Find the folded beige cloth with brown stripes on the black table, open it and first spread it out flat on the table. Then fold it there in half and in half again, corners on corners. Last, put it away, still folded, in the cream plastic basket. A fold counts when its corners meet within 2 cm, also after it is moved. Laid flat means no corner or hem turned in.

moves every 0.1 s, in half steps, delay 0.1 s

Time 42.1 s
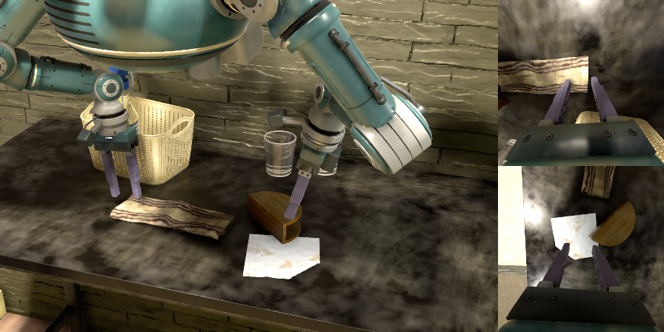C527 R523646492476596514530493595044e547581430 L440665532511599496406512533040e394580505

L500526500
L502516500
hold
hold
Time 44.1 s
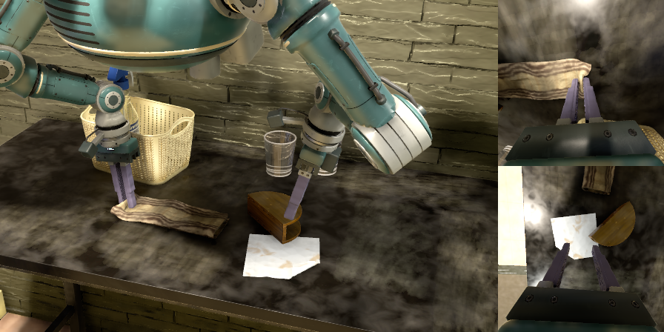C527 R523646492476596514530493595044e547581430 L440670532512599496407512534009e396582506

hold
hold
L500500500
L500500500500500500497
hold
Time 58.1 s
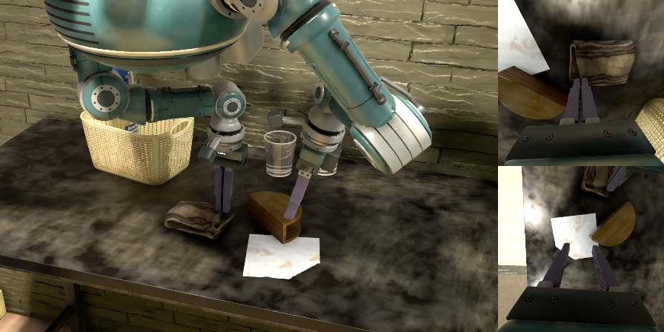C527 R523646492476596514530493595044e547581430 L491665521496600504405495530003e441596502

hold
hold
hold
L500500500500500500529
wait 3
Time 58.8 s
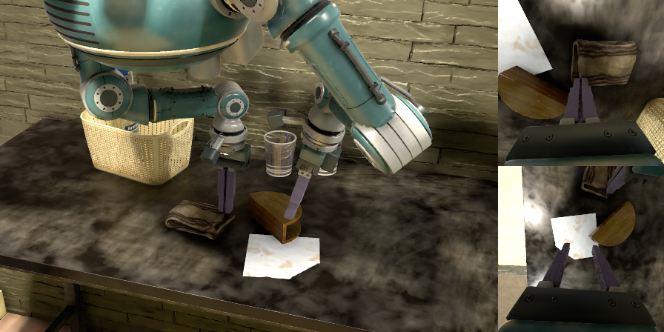C527 R523646492476596514530493595044e547581430 L492665521496600505405495530003e442596501

hold
hold
hold
hold
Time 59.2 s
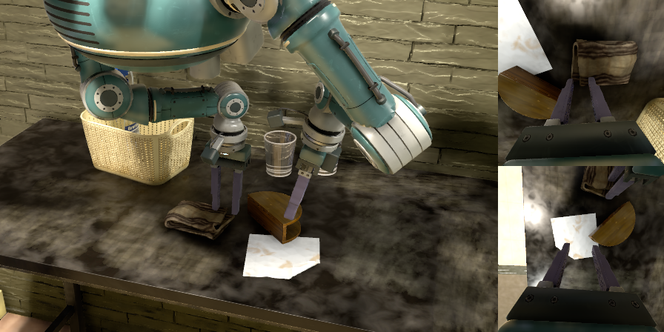C527 R523646492476596514530493595044e547581430 L492665521496600505405495530032e442596501

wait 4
L500492498
L500478498
L495466495500500500512
L483462491496504497500
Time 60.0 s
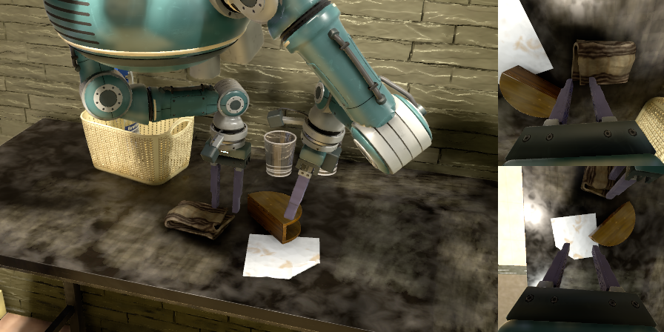C527 R523646492476596514530493595044e547581430 L492662520496600505405495530032e441596501

L475466490493506495500
L471474491493506495500
L479484494494504497500
L489494496
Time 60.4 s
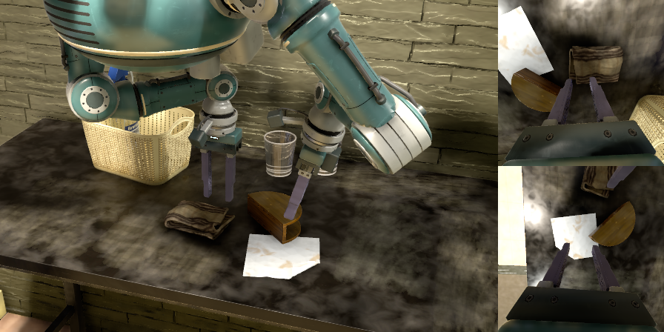C527 R523646492476596514530493595044e547581430 L488656518500600501406499533039e436596499

hold
hold
hold
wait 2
R498502502503496496496 L502502502500500500496
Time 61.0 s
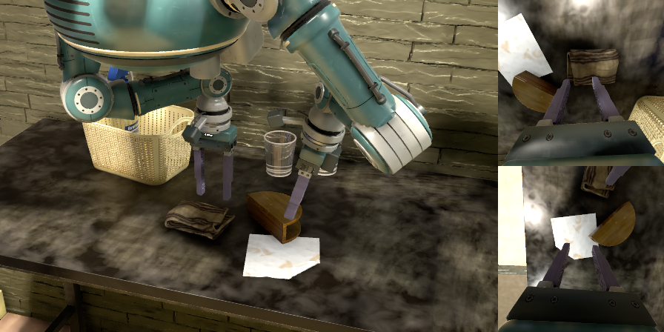C527 R523646492476596514530493595044e547581430 L486655518500600500406500534044e434596499

R493506503503490492500
R489508504506482487500 L502502502498500502500
R487510506507476481500 L502504500498500502496
R484514507508472477496 L504504503498498502500
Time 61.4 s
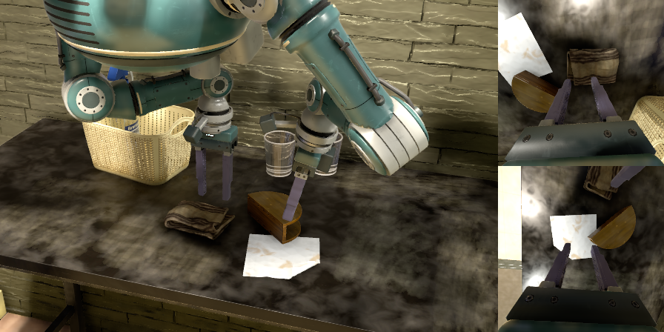C527 R521648493481597516521488597040e546582430 L486655518499600499406500534037e435596500

R482514507508472477500 L504506503498498502496
R482514509510472477496 L506506503496498501500
R484514509510470477500 L506506503496500501496
R484512509510470477496 L505508505495498503500
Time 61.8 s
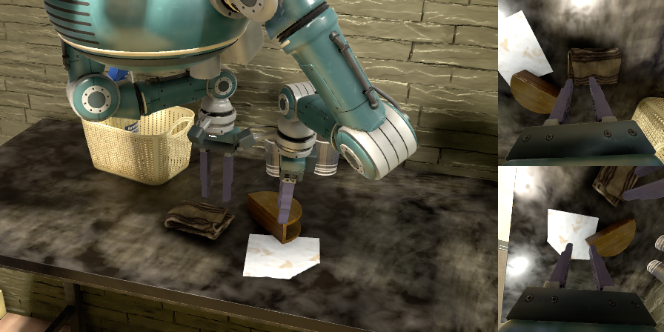C527 R517651495495598520495480598033e543585432 L488657519498600496406499533028e437596501

R484512509509470475500 L505508505495498503500
R482512509509470475496 L507508505495498503500
R480512511510472477500 L505510505495498503500
R482512509510472477496 L508510503495498503500
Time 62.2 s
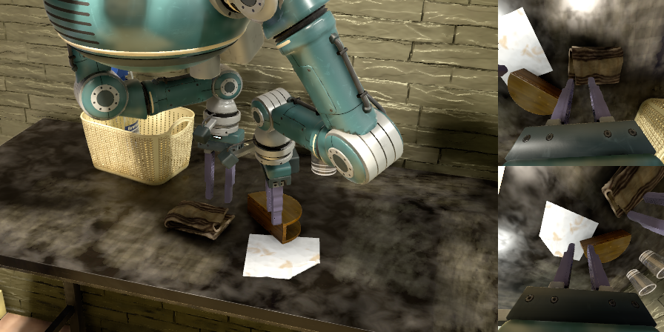C527 R514653497507596527471476593025e539588434 L489659520495600493405498532028e440596503

R482512509508470477500e488508512 L506508503495498503500
R482512509508470477496e490508512 L505506505495500503500
R482512511510470477500 L505506505496500501500
R482512511510472477496 L504508503496498501500
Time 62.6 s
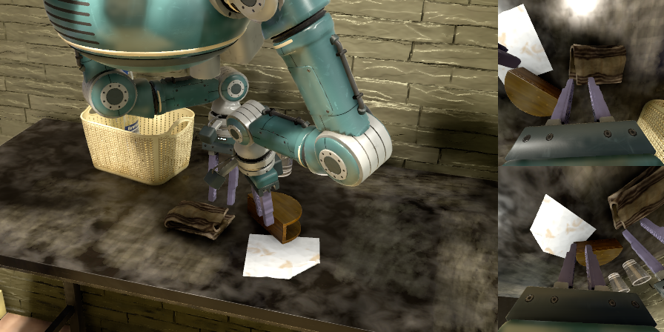C527 R510656499516592535449477583017e536590436 L490660521493599490405497531028e443596505

R480510511508472477500 L504508503
R480510511508472477497 L504508503498500502500
R480510509510470477500 L502508500
R482512509510470477497 L502508500
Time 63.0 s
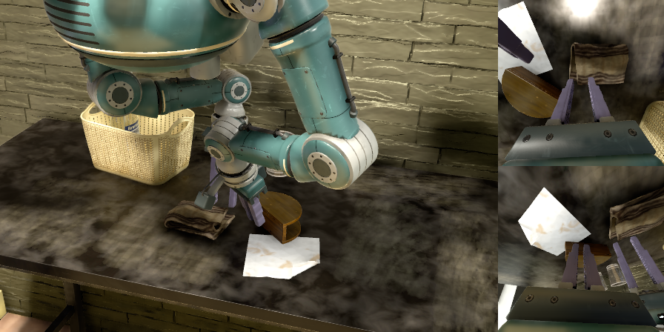C527 R506658501522586545430482569009e532592438 L490662521493599488405497531028e445596506

R480512511510470477500 L500508500
R480510511508472477497 L500508502
R480510511508474479500e485506516 L500508500
R482516519507480483500e484506523 L500508500
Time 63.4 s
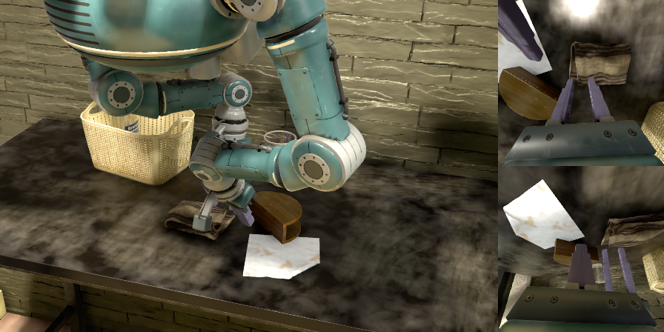C527 R502660503525580554416490554000e529593439 L491663521493599488405497531028e445596506

R485524530504486489500 L500506500
R487528536501492494500 L500506502
R489530537 L500506500
R492528533 L500506500
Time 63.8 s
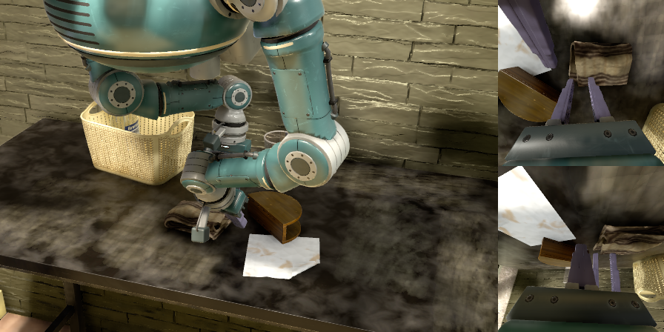C527 R499665509526576559411495546000e525594444 L491665521492599488405497531028e445596506

R493524527 L500504500
R495514517 L500502500
hold
hold
